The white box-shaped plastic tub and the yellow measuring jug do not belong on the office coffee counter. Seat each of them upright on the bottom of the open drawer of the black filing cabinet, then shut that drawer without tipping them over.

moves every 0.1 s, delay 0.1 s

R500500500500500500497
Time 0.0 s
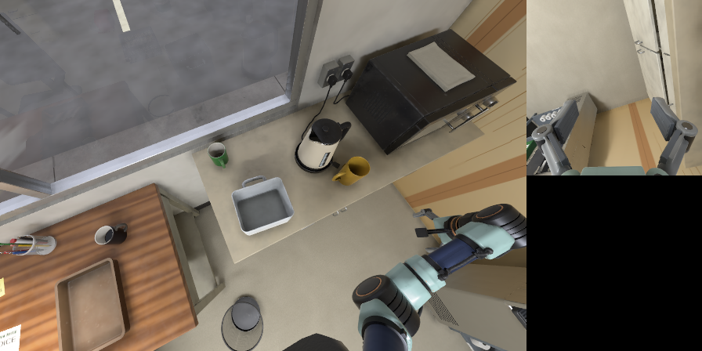C569 R628663261504600503489498599096e564626219 E474569

R493502503501503501500
R482506506501507502493
R469511511502511504500
R459514514502515505495
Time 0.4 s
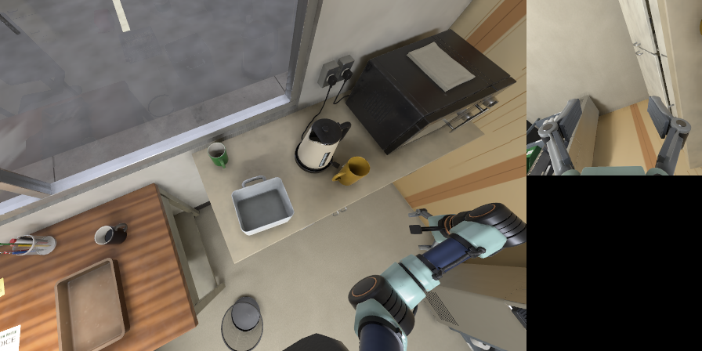C569 R623665262502600504495497600089e562627219 E474569

R453513516503518506500
R450512516503519506494
R452509515503518506500
R451507515503518506495
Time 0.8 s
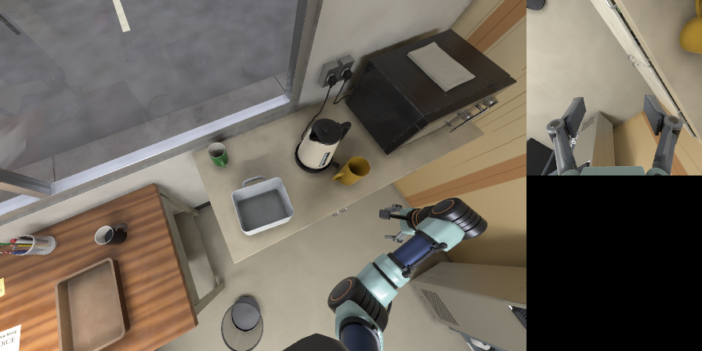C569 R604670269497600508521493598079e552633217 E474569

R450504516504518506500
R450502515504518507494
R451499514504518507500
R451497514503518507495
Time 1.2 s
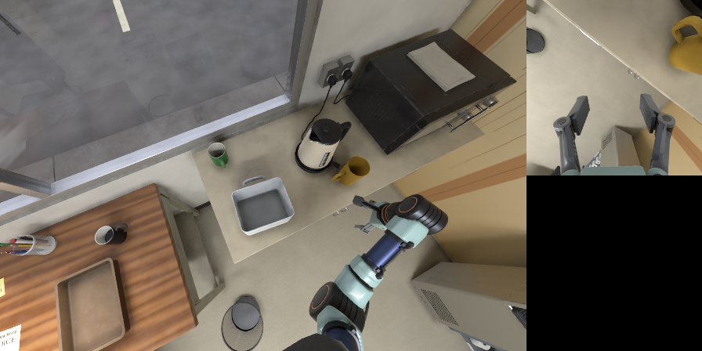C569 R583672276492599514546491588070e541638213 E474569

R449494514503518506500
R451491513504518506495
R450489512504518507500
R448486512504519507494
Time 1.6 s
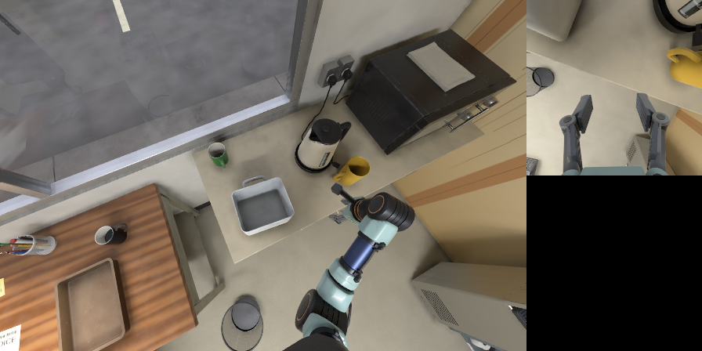C569 R562669281489597522569492572061e532641209 E474569

R449483512503518507500
R449481511503518507495
R450478511503518507500
R451477510503517506500
